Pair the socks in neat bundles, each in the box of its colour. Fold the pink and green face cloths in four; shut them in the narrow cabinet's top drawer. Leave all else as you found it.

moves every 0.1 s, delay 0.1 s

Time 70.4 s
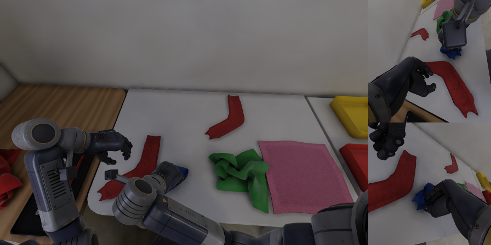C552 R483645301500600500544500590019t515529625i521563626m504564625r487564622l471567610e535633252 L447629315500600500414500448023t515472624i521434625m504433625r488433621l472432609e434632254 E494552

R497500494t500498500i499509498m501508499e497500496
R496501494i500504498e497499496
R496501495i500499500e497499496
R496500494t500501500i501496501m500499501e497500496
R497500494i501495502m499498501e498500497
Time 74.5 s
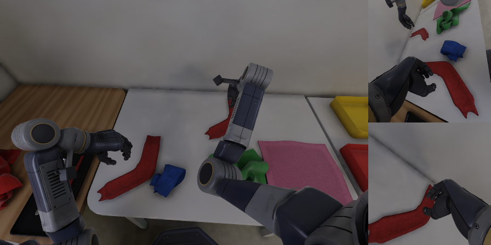C552 R550629382500600499507501600028t515525625i521568626m504568625r488569621l473571609e523613293 L447629315500600500414500448023t515472624i521434625m504433625r488433621l472432609e434632253 E494552

R518518533
R516520532
R514519528
R511516522e511488514
R507511516
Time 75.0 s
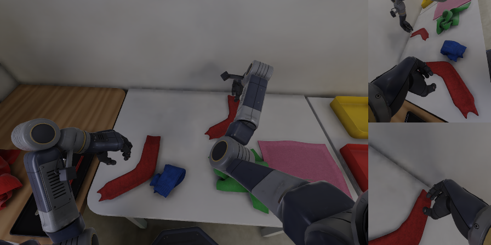C552 R560639400500600499507501600028t515525625i521568626m504568625r488569621l473571609e531606304 L447629315500600500414500448023t515472624i521434625m504433625r488433621l472432609e434632253 E494552

R504507510
hold
R500500500
hold
hold
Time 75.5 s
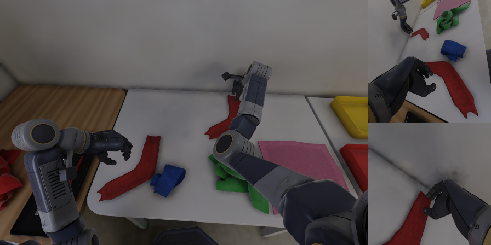C552 R561642404500600500507500600028t515525625i521568626m504568625r488569621l473571609e534604307 L447629315500600500414500448023t515472624i521434625m504433625r488433621l472432609e434632253 E494552

hold
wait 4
Re508505499
R500499499e515509497
Re518509497
Re517508497
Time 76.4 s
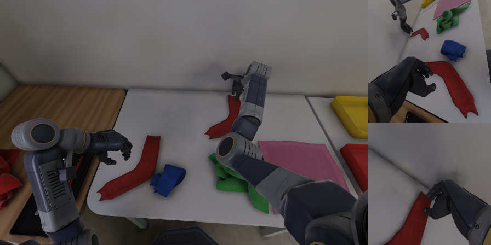C552 R561642404500600500507500600028t515525625i521568626m504568625r488569621l473571609e537606306 L447629315500600500414500448023t515472624i521434625m504433625r488433621l472432609e434632253 E494552

Re517507497
Re517505498
Re517504498
hold
hold
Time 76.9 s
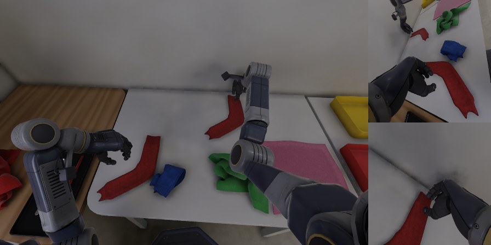C552 R561642404500600500507500600028t515525625i521568626m504568625r488569621l473571609e546610304 L447629315500600500414500448023t515472624i521434625m504433625r488433621l472432609e434632253 E494552

hold
L509500503t500503500i500498500m500498500r500498500l500498500
L519500508
R500499499 L530500513i500498500
L538499516
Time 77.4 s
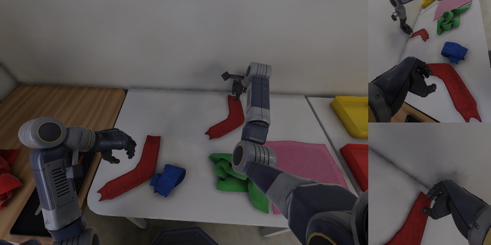C552 R561642404500600500507500600028t515525625i521568626m504568625r488569621l473571609e547610304 L451629317500600500414500448027t515474624i521433625m504432625r488432621l472430609e434632254 E494552

L541500517500501500500
R500500500 L540500517
L539500517
R500499500 L539500517501500500500
R500500500 L539501517
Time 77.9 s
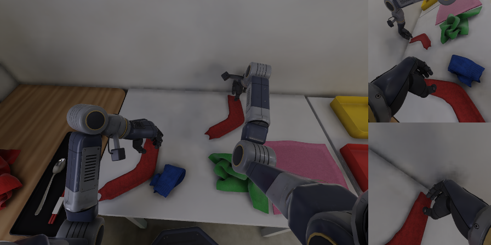C552 R561642404500600500507500600028t515525625i521568626m504568625r488569621l473571609e546610304 L473629327500600499414500449028t515475624i521432625m504431625r488431621l472430609e435630263 E494552

R500500500 L538501518
R500500500 L538501518
R500500501 L537501518
L537502517501501500500
R500500500 L536503517
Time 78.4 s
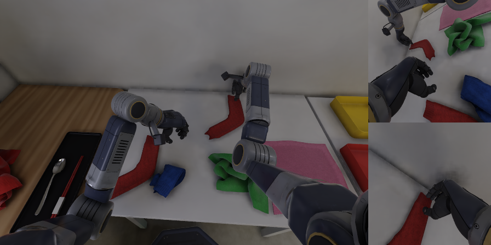C552 R561642405500600500507500600028t515525625i521568626m504568625r488569621l473571609e547609304 L494630337499600500414499449028t515475624i521432625m504431625r488431621l472430609e439625274 E494552

R500501501 L535507518
R499502501 L535512518500501499500
R499502501 L535516518
R499502502 L534518517
R500502502 L529518515
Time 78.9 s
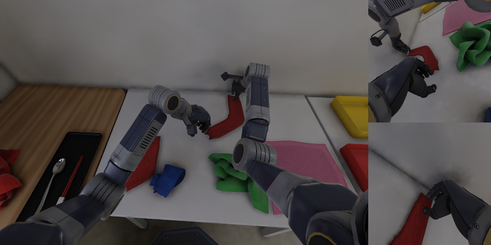C552 R561644406500600500507500600028t515525625i521568626m504568625r488569621l473571609e547608305 L515635347499600499413499451028t515475624i521432625m504431625r488431621l472430609e447619284 E494552

R499502501 L524516513
R499500501 L517512510
R499500500 L511508507
L505504503
L501501500
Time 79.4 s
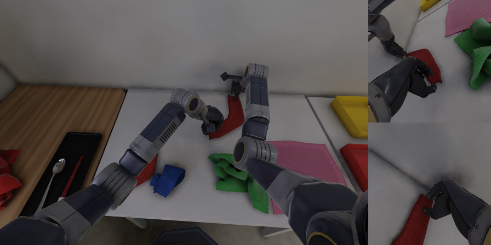C552 R561645407500600500507500600028t515525625i521568626m504568625r488569621l473571609e547608305 L527644354500600499413499451028t515475624i521432625m504431625r488431621l472430609e454614289 E494552

R499499499
hold
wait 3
L498499499
hold
hold
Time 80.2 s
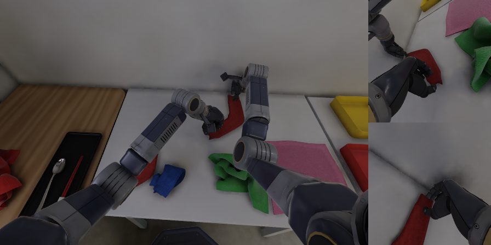C552 R561645407500600500507500600028t515525625i521568626m504568625r488569621l473571609e547608306 L527644354500600500413500451028t515475624i521432625m504431625r488431621l472430609e454615289 E494552

hold
R499500499 L500501499
R499501499 L500502499
R500503500 L500504499
R500504500 L501506499
R499504500 L501507500
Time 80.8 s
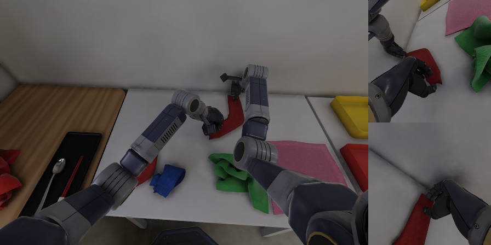C552 R561646407500600500507500600028t515525625i521568626m504568625r488569621l473571609e547608306 L528645354500600500413500451028t515475624i521432625m504431625r488431621l472430609e454615288 E494552

R499505499 L501507500501501500500
R499505499 L500506500
R499503500 L500505499500500500500
R500501500 L500503499
R500502499 L500502500
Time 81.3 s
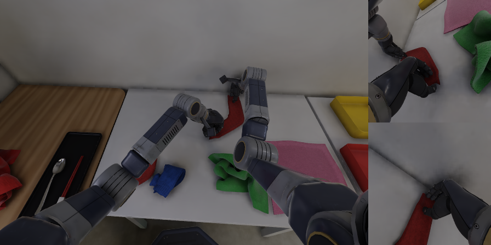C552 R561649408500600500507500600028t515525625i521568625m504568625r488569621l473571609e547608306 L528649354500600500413500452028t515475624i521432625m504432625r488431621l472430609e454615288 E494552

Ri500501500
L499501499
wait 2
R499501498t500506500i500496500m500495500r500496500l500495500 L500501500t500496500i500504500m500504500r500504500l500505500
R499501497 L501501500
R499502496t500506500i500495500m500495500r500496500 L501501500t500496500i500504500m500504500r500504500l501506500
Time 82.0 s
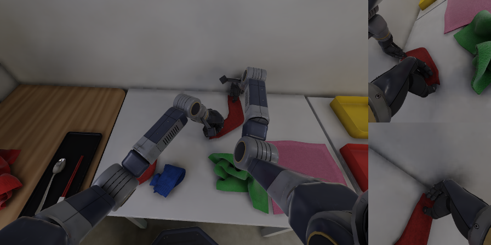C552 R561649408500600500507500600023t515528625i521566625m504566625r488567621l473568609e548608306 L529649355500600500413500451024t515473624i521434625m504434625r488433621l472432609e455615288 E494552

R499501496t500506500i500495500m500495500r500496500l500496500 L501501500t500497500i500504500m500504500r500504500l501506500
R499501496t500505500i500495500m500495500r500496500l500496500 L501501500t500497500i500504500m500504500r500504500l500506500
R499502496t500506500i500495500m500495500r500496500l500496500 L501501500t500497500i500504500m500504500r500504500l500505500
R499502496t500506499i500495500m500495500r500496500l500496500 L501501500t500497500i500504500m500504500r500504500l500506500
R499502496t500506499i500495500m500495500r500496500l500496500 L501501500t500497500i500504500m500504500r500504500l500506500
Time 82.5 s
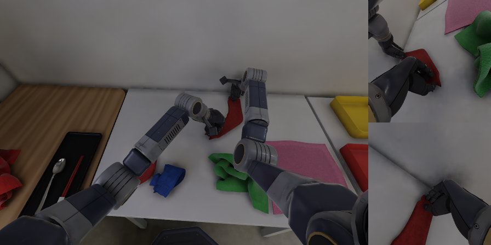C552 R561649407500600500507500600008t515535625i521558625m504558625r488561621l473562609e547609305 L530649356500600500413500451013t515468624i521440625m504440625r488440621l472441609e455614289 E494552

R499502496t500506500i500495500m500495500r500496500l500496500 L501501500t500496500i500504500m500504500r500504500l500506500
R499501495i500494500m500495500r500495500l500496500 L501501500i500504500m500504500r500505500l500506500
R499502495t500505500i500494500m500495500r500495500l500496500 L501501500t500496500i500505500m500504500r500505500l500505500
R499502496t500507499i500493498m500495500r500495500l500495500 L501501500t500496500i500505500m500504500r500505500
Rt500508499i500493498m500494500r500495500l500495500 Lt500496500i500505500m500504500r500505500
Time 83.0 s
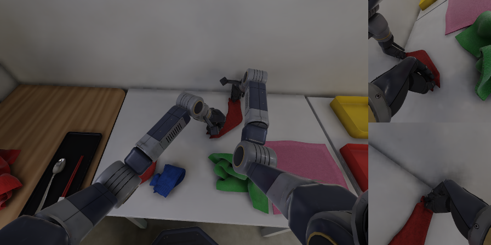C552 R561649405500600500507500600000t515539626i521553626m504552626r488554621l472556609e547610304 L531649356500600500413500451002t515463624i521447625m504446625r488447621l472450610e456614289 E494552

Rt501517494i499490496m500496497r500494500l500494500 Lt500496500i500505499m500504500r500505500
Rt504531487i498484493m501492495 Lt500496500i500505499m500504500r500504500
Rt506543479i496477489m501487493 Lt500495500m500504500
Lt500494500
Lt500493499
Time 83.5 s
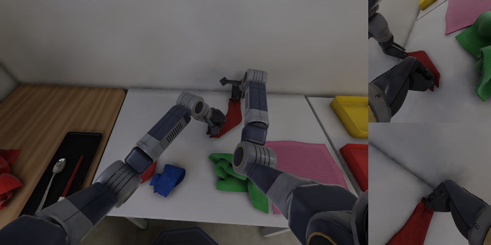C552 R561649405500600500507500600000t514541626i521551626m507551627r487547622l472549609e547610304 L531649356500600500413500451000t515460625i521450625m504452625r487453622l472451610e457613290 E494552

Li500501500m500501500
R498500498 L499499499t502484494i499509497m500504498
R498495498i496478489 L498494499t504472487i498516493m501507496
R497488499 L497486500t505464480i497521490m501510494
R495480499 L496480499
R492477498 L492478498
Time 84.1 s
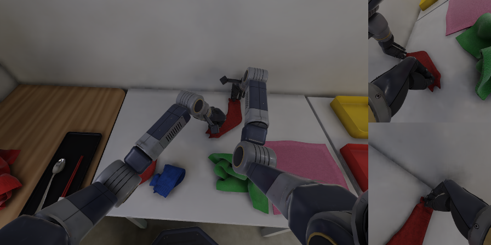C552 R560647405500600500507500600000t515541626i522551626m509552627r487547622l472549609e546610303 L530646356500600500413500451000t514456624i520450625m505453625r487453622l472451610e456613290 E494552

R488478497 L488479497t505467482
R485482497 L485482497
R484486497 L484486497t500502500i499500500m498497500r500496500l500498500
R486489497 L486490497l501496500
R488492497 L488493498t501499500
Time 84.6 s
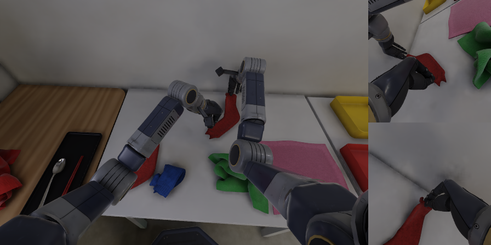C552 R554636404500600500507500600000t515541626i522551626m509552627r487547622l472549609e544609304 L524636355500600500413500451000t515455624i522449626m505452625r487452621l472451609e453613291 E494552

R492495498 L492496498t502484494i499510496m500503498l500498500
L496498498t502486495i499509497m500502499
Lt501493498i500505498m500501500
Lt501499499i500502499m500499500
Lt501501499i500501499
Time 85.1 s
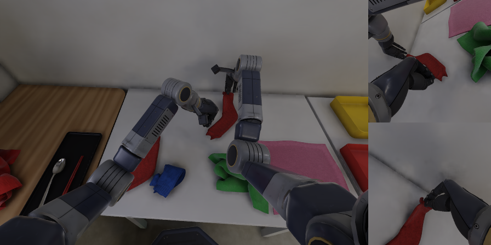C552 R551634403500600500507500600000t515541626i522551626m509552627r487547622l472549609e542608304 L521634355500600500413500451000t514456624i521449626m504450625r487449622l472447609e451614290 E494552

Lt501500499i500499500m500499500
Lt501498499i500499500
Lt501495499i501500500m500501500
hold
Lt501496499i500499500
Lt501498499i500498500
hold
hold
Lt501496499i500499500
hold
hold
Li500498500
Lt501497499
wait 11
L504500500
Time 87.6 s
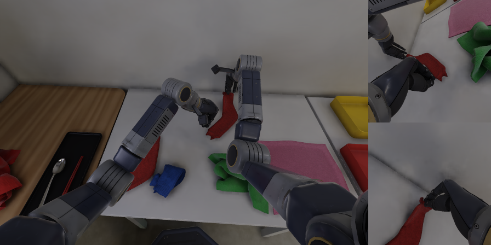C552 R551634403500600500507500600000t515541626i522551626m509552627r487547622l472549609e542608304 L521634355500600500413500451000t513459624i521451625m504450625r487449622l472447609e451614290 E494552

L508502501t500500499i501493501m500497500r500497500l500497500
L512504502500499499500t500510500i502485502m500493500r500489501l500492500
L515505502501498499500t500519500i502478501m499482501r500485501l499485500
L515506501t501519500i500481499m501486500r500483500l500483500
R499499498 L513508501501498499500t501512500m501487500l500489500
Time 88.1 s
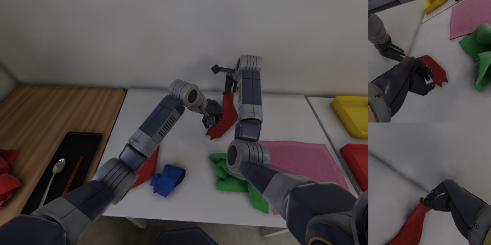C552 R551635403500600500507500600000t515541626i522551626m509552627r487547622l472549609e542608304 L527637356501600500413501450020t513472624i523435627m503438626r487437622l472436610e454612291 E494552

L511509501t501504500l501493500
R499499499 L509509501i499499500m500496500
L506509500501499499500
L503510500501498499500i499501500
L501511499t500499500
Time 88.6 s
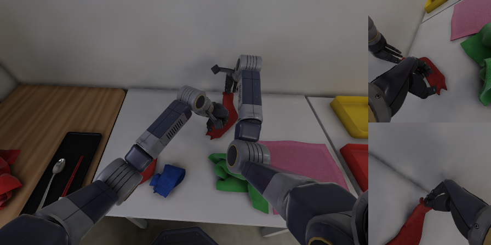C552 R551635403500600500507500600000t515541626i522551626m509552627r487547622l472549609e542608304 L532642357502600501415502448036t514479624i522427626m504429625r487428622l472426610e457612290 E494552

L500511499t501499500i500501499
L500512499
L500510499
L499508498
L499505499
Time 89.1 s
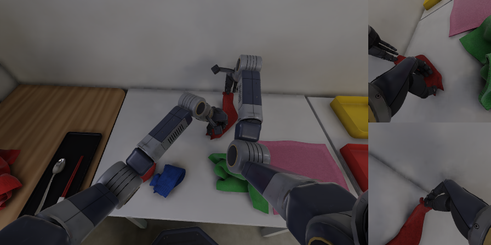C552 R551635403500600500507500600000t515541626i522551626m509552627r487547622l472549609e542608304 L533648357502600501415502447034t515478624i521428625m504429625r487428622l472426610e457614289 E494552

L499502499i500499500r500502500l500502500
Lt500495500i500501500m500501500r500505500l500505500
Lt500491499i499504500m500502500
hold
Li500503500m500503500r500503500l500503500
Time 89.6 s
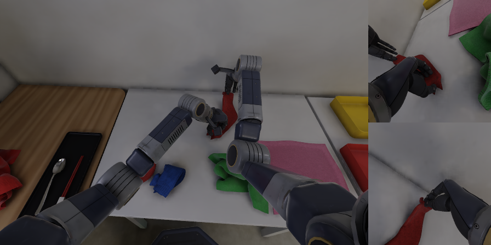C552 R551635403500600500507500600000t515541626i522551626m509552627r487547622l472549609e542608304 L533649357502600502415503447025t515471623i521431625m504431625r487433622l472431610e457614289 E494552

L499501499t500499500r500503500l500503500
L499501499t501495499i500504499m500504499r500503500l500503500
L500501499t502483495i500510498m500506499r500502500
L501501500t503472489i499516495m500509497r500502500l500502500
L501500500t503475489i499515495m500509497r500503500l500503500
L501500500i500512496m500507498r500504500l500504500
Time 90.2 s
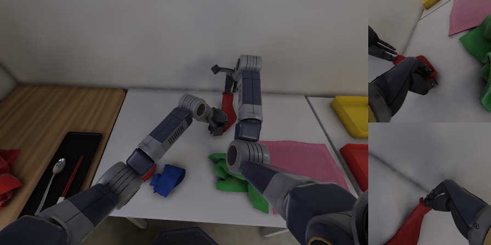C552 R551634403500600500507500600000t515541626i522551626m509552627r487547622l472549609e542608304 L533650357502600502415503447001t517456619i521440623m504438623r487437622l472435610e458614289 E494552

L501500500t502484492i500513496
L502500501t502483492i500514496m500505499r500503500l500503500
Lt502482491i499515495m500506499r500503500l500503500
L501500500t502481491i499515495r500503500l500503500
L501500500t502480490i499516494m501506498r500503500l500503500
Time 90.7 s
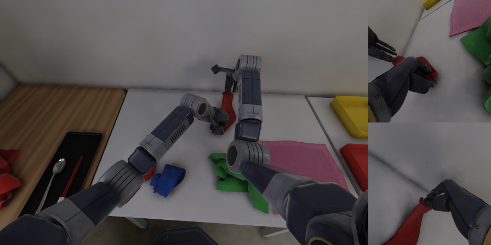C552 R551634403500600500507500600000t515541626i522551626m509552627r487547622l472549609e542608305 L534649358502600501415503447000t517455620i521440624m504443623r487442622l472440610e458613289 E494552

L502500501i499517494m501506498
L502501501t502479490m500507498r500502500l501502500
L501501500t502479489
L501501500t502478489i500518493m500507497r500502500l500502500
L501501500t503478488i500519493m501508497
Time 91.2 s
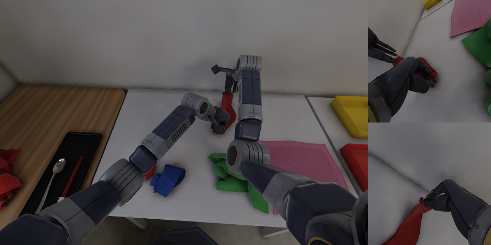C552 R551634403500600500507500600000t515541626i522551626m509552627r487547622l472549609e542608305 L535649359502600502415503447000t517455621i520440625m504445624r487445622l473443610e459612290 E494552

hold
L500501499t502477488r500501500l500501499
Li499519493r500501500
Lm501508496r500502500l500501500
Lt502476487i498520492l500501500
Lt501475487
hold
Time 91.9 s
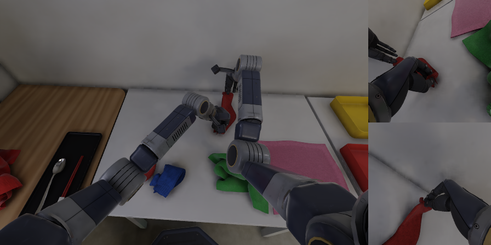C552 R551634403500600500507500600000t515541626i522551626m509552627r487547622l472549609e542608304 L536649359502600502415503447000t518455621i522441626m505446624r487448622l472446609e460612290 E494552

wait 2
Ll500501500
hold
R499498499 L497495499
R497497498 L496486498
R494496498 L492478498
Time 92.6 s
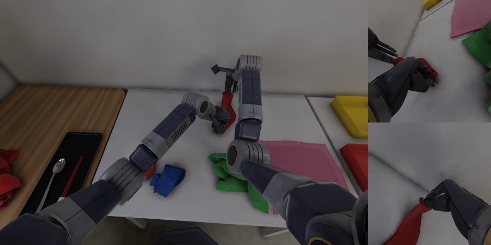C552 R551634403500600500507500600000t515541626i522551626m509552627r487547622l472549609e542608304 L535648359502600501415502447000t517454621i519440626m505446624r487449622l472447609e459612290 E494552

R491496497 L487475497e491496505
R485495496 L480478497e487498504
R480495495 L474483497499501501500e486502501
R475496495 L468487496499502501500
R471497495 L464488495
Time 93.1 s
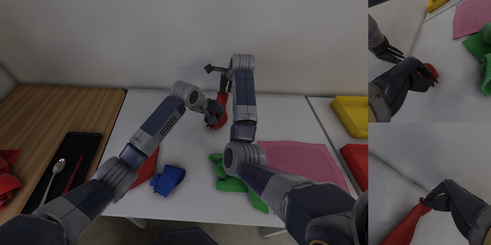C552 R541632402500600500507500600000t515541626i522551626m509552627r487547622l472549609e538609303 L523636358501600501414502448000t517454621i519440626m505446624r487449622l472448609e452613291 E494552

R468497494 L460489495500501500500
R467497492 L458490494499502501500
R466497492 L458492493
R466497491 L459493492
R467497490 L461494490500501501500
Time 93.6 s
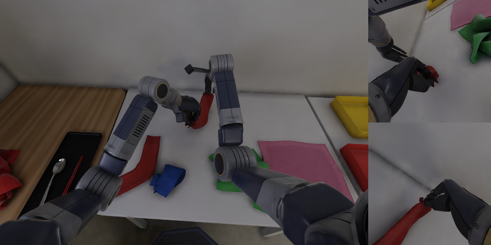C552 R525631399500600500507500600000t515541626i522551626m509552627r487547622l472549609e533610301 L503632355501600501413501450000t517454621i519440626m505446624r487449622l472448609e444616287 E494552

R470497488 L464496488499502501500
R471497487 L467497486
R471498485 L468497485500502500500
R471498483 L468498483
R470498481 L468498481
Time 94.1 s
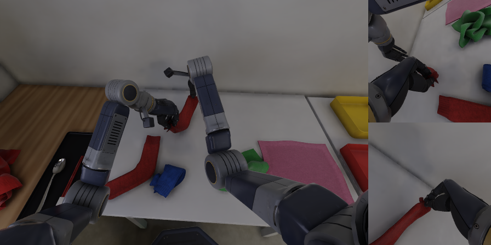C552 R508630392500600500507500600000t515541626i522551626m509552627r487547622l472549609e527611298 L484630348500600501412501453000t517454621i519440626m505446624r487449622l472448609e436621280 E494552

R469497479 L467498479499502501500
R469497478 L467498478
R469498476 L468498476
R470499474 L470498475500502500500
R473498473 L472498473
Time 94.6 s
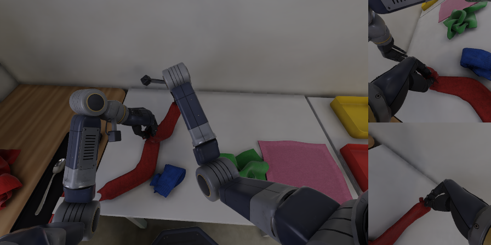C552 R491629380500600500507500600000t515541626i522551626m509552627r487547622l472549609e522613292 L465629336500600500411500454000t517454621i519440626m505446624r487449622l472448609e432626271 E494552

R476498472 L475499472
R479499470 L478499471499502501500
R482499469 L481499469
R485499468 L485500468499502500500
R488500467 L488500467e498505477
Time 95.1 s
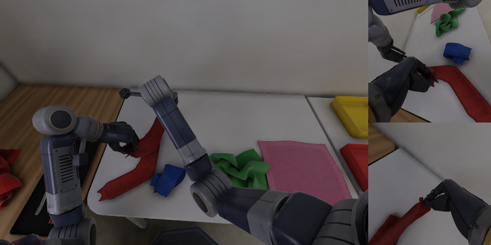C552 R479629364500600500507500600000t515541626i522551626m509552627r487547622l472549609e518616285 L452629321500600500410500457000t517454621i519440626m505446624r487449622l472448609e431630260 E494552

R490501468 L490501468500501500500e490503473
R491502469 L490502469500501501500e486502471
R491502470 L491502470499502501500e487500472
R492502472 L492502472e490499473
R494502477 L494502477e493499476
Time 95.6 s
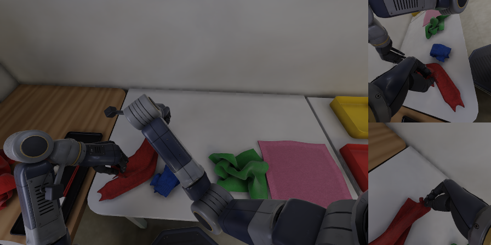C552 R472630348500600500507500600000t515541626i522551626m509552627r488547621l472549609e519621277 L447630304499600500408500460000t517454621i519440626m505446624r487449622l472448609e428632245 E494552

R497502482 L496501482500501500500e495500482
R498500489 L498501489e496500489
R500500495 L500500495e497499495
Le498499499
hold
